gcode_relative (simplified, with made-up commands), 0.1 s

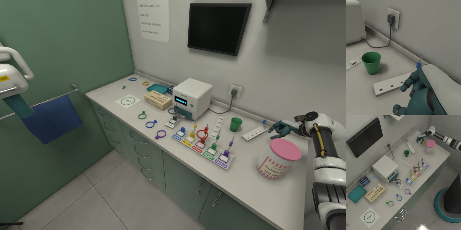R 563 -546 120, 14 43 -89, 96 -27 2, 17, tips 15 25 124, 15 69 125, 7 44 74, -10 40 66, -22 39 59. Base. Camera 77 -9 669, 77 -2 -64, -3 -100 0

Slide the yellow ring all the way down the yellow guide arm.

G91 G1 X-13.7 Y-19.2 Z-7.5 A0.6 B-0.6 C-4.5 S16.9
